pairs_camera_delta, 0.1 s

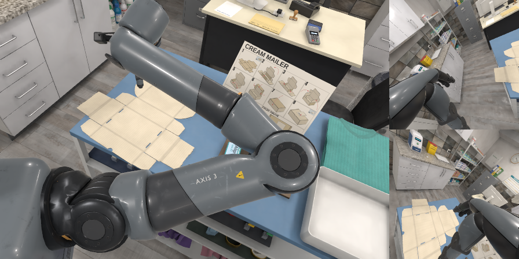R -145 -165 714, -12 62 78, -12 -78 61, 96, tips 17 -13 122, 29 106 123, 6 107 125, -18 107 121. L -625 -209 717, -12 62 78, 12 78 -61, 96, tips 17 13 122, 29 -106 123, 6 -107 125, -18 -107 121. Base. Camera 1767, 12 -62 -78

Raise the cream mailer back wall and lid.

R: position x=-1 y=+0 z=-1 rotation rx=+0.0 ry=+0.1 rz=+0.0 | L: position x=-1 y=+0 z=+0 rotation rx=+0.1 ry=+0.0 rz=+0.0 | base forward=+0 left=+0 turn_left=-6.5
